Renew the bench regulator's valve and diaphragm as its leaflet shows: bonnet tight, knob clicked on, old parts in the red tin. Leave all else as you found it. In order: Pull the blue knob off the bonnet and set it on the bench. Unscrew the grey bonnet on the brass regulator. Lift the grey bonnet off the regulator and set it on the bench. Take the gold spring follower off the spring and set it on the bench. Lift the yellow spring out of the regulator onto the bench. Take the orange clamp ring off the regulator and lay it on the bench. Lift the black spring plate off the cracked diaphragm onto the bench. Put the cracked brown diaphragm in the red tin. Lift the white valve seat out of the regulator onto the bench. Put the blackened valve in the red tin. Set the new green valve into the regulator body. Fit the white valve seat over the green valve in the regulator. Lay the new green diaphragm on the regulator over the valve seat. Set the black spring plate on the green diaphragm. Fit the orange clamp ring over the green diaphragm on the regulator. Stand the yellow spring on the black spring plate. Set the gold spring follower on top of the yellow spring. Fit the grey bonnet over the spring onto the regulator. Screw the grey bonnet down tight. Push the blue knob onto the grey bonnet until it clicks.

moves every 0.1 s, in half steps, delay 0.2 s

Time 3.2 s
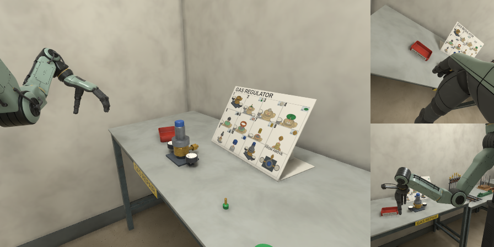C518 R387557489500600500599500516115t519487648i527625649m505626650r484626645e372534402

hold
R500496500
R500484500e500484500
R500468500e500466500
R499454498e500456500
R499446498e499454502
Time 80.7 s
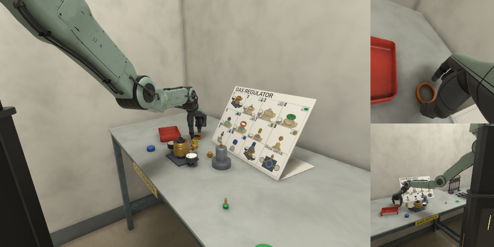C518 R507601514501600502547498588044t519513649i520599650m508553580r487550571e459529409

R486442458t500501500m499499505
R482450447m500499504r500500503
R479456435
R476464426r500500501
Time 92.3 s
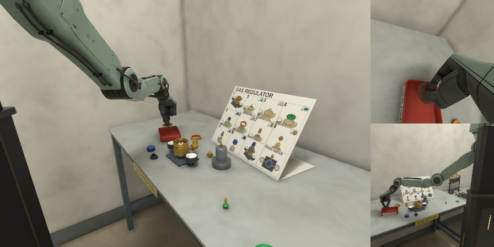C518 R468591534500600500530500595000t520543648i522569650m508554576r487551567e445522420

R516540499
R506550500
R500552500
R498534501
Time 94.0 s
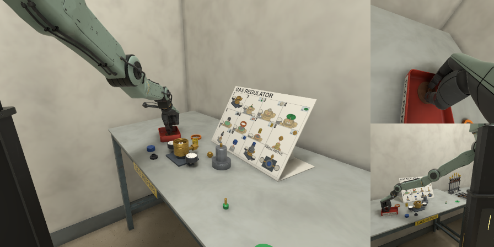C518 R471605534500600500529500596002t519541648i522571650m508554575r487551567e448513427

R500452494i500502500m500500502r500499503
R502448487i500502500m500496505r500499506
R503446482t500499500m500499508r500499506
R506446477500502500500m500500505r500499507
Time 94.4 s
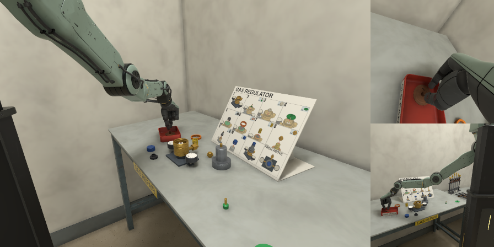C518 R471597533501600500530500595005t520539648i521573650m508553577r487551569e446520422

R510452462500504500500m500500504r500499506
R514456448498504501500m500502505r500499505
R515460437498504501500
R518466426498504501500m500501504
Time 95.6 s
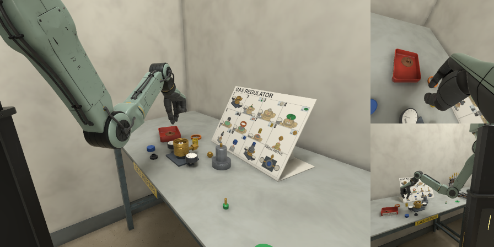C518 R482576487501600501541499591006t520539648i521574650m508553589r487549579e443548385

R525506401498508501500
R520518419498506501500
R514526442498504501500
R508524471
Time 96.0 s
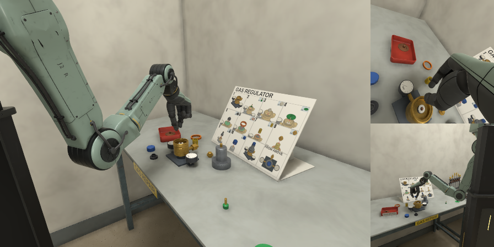C518 R487576465500600501546499589006t520539648i521574650m508553589r487549579e440554369

R504518491
hold
R501504502
hold
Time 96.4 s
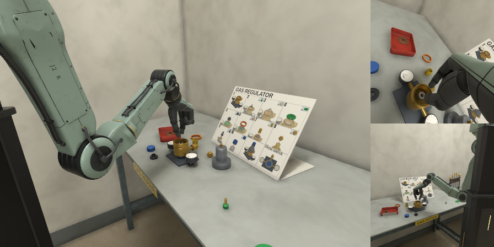C518 R489581460500600500547500588006t520539648i521574650m508553589r487549579e438556362

hold
R500514500
R500530500502500499500
R499536498
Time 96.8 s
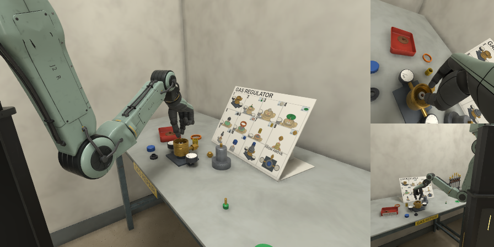C518 R489581460500600500547500588006t520539648i521574650m508553589r487549579e438556362

R499532498501500498500
R500522500
R500512500502500499500
R500510500
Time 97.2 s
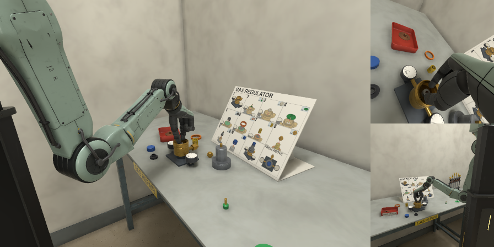C518 R489588460501600501547499588006t520539648i521574650m508553589r487549579e436556360

R500512500
Rt500499501i499502501
Ri499504501
Ri499505501
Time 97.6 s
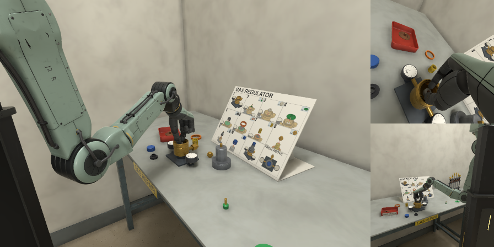C518 R489590460501600502547498588003t520540648i522571649m508553589r487549579e436556359

Rt500497501
Rt500502500i500501500
Rt500505499i500496499m500499498r500500499
Rm500499497r500500497
R500502500m500500497
R500500500t501505498i501496499m500500497r500500498
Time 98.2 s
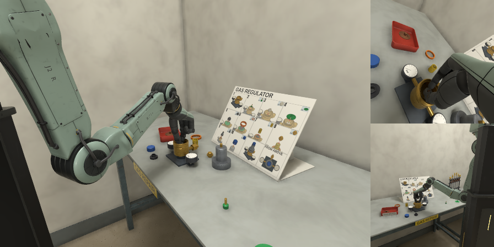C518 R489590460501600502547498588001t519542648i522570649m508552588r487549579e435556359

R500498500t501506498i501496499r500500498
R500498500t501506498i501496499m500500498
R500498500t500505499i500496499m500500498r500501498
R500496500t500505499i500496499m500500498r500501498
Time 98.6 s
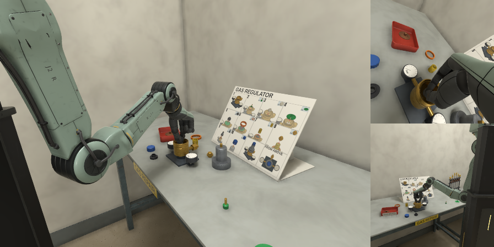C518 R489590460501600502547498588000t520546647i522566648m508552585r487549576e435556359

R500494500t501506498i501495498m500500498
R500492500t501507498i501494498m500500498r500500498
R500490500i501493497m500500497r500500497
R500488500t500505498i501495498m500500496r500501497
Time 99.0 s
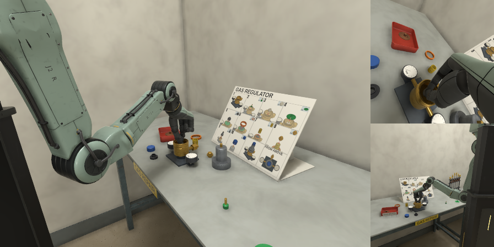C518 R489589460501600502547498588000t520547647i522566648m508553583r487550573e436556359

R500488500r500501497
R500490500m500501497r500501497
hold
Rm500501498
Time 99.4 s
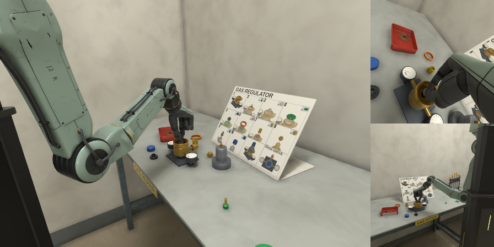C518 R489587460501600502547498588000t520547647i523566648m508553579r487551570e436556360

Rr500501499
hold
R500498500m500500499
R500490500
R500480500
R500470500
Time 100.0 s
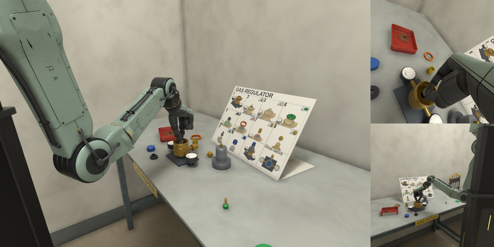C518 R489586460501600502547498588000t520547647i523566648m508554576r487552567e436556360

R497466497
R483468478
R466476454498500501500
R451496431t501507498i501494498
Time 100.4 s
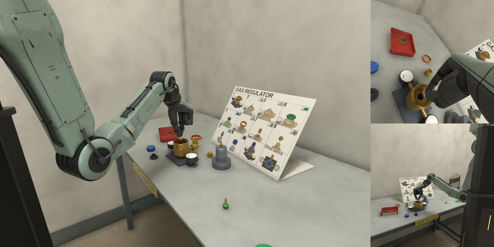C518 R488580460501600502547498588000t520547647i523566648m508554576r487552567e437556361

R440520417498500501500t501509497i501491497
R441550421t501512496i502489496
R452574437497500503500t501514495i502486494
R471588458t501512496i502488495
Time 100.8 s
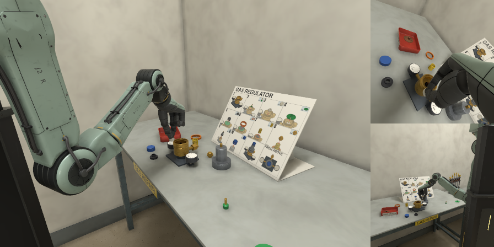C518 R478579446501600501547498588000t520547647i523566648m508554576r487552567e429558348

R485592477t500505498i500495498
R493570492500500500500t500506498i501494498
R498540499t500509497i501491497
R500520500t501512496i502489496
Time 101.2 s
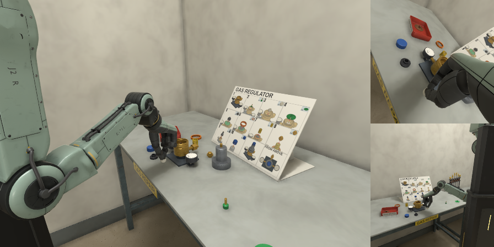C518 R471597436500600500547500588000t520547647i522566648m508554576r487552567e421557333

R500514500t501505498i501495498
Rt500505498
hold
hold
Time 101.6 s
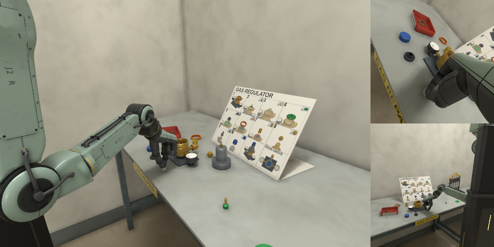C518 R471604436500600500547500588000t520547647i522566649m508554575r487552567e420557332

hold
Rt500504499i500496499m500500501r500499501
R500500500500498500500t500498500i500502500m500501504r500498505
Rt500492501i499508501m500499510r500500508
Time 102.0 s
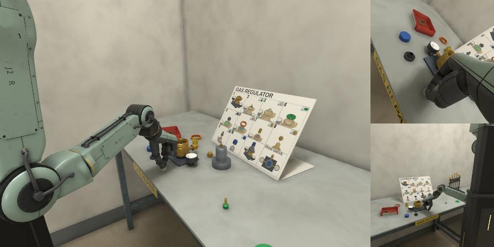C518 R471604436500600500547500588000t520547647i522566648m508554576r487552567e420557332

R502500499500500500500t499490502i498510502m500499508r500498510
Rr500498508
R500498500m499500503
R500490500i500501500
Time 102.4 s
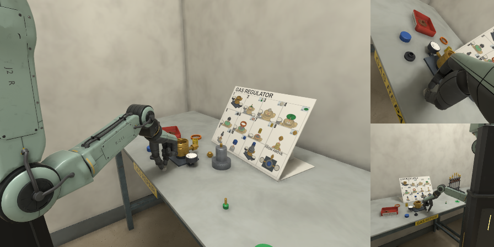C518 R471604436500600500546500589003t520540648i521573650m509553584r487550575e420557332

R500478500t500499500m500500503
R503452503
R507428508m500500502
R514418521m500500502
